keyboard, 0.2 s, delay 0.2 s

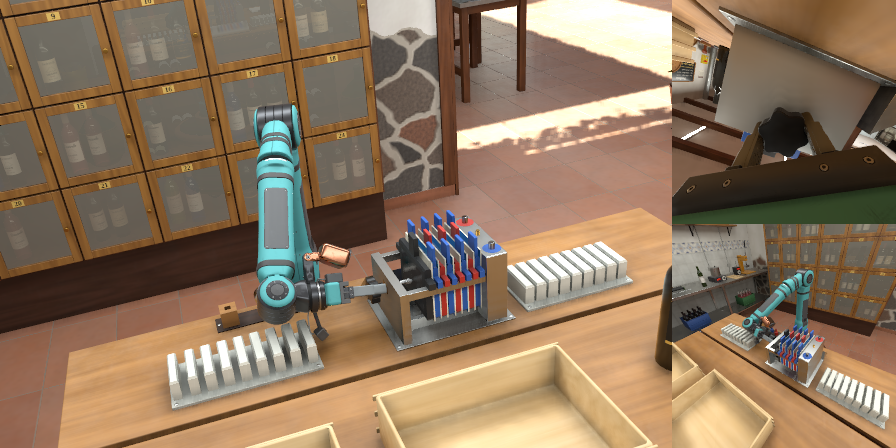R -5 832 1257, 97 12 20, -23 55 80, 50. Base. Camera 1829, -5 46 88, 99 12 0

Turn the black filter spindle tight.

> w1 i23 j6 x10
